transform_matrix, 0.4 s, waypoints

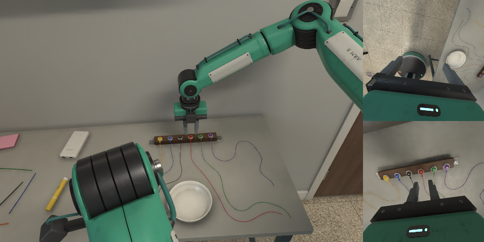R 516 -626 82, 0 0 -100, -100 0 0, 26. L 616 -119 295, 0 0 -100, 0 -100 0, 110. Camera 540 36 722, 1 -75 -66, -100 4 -6
right matrix: -0.005 -1.000 0.000 0.516 -1.000 0.005 -0.002 -0.626 0.002 0.000 -1.000 0.082; gripper: 0.026
left matrix: 1.000 0.001 -0.002 0.616 0.001 -1.000 0.002 -0.119 -0.002 -0.002 -1.000 0.295; gripper: 0.110

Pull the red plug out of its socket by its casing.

right matrix: -0.005 -1.000 0.009 0.519 -1.000 0.005 -0.002 -0.629 0.002 -0.009 -1.000 0.030
left matrix: 1.000 0.001 -0.001 0.616 0.001 -1.000 0.001 -0.119 -0.001 -0.001 -1.000 0.295
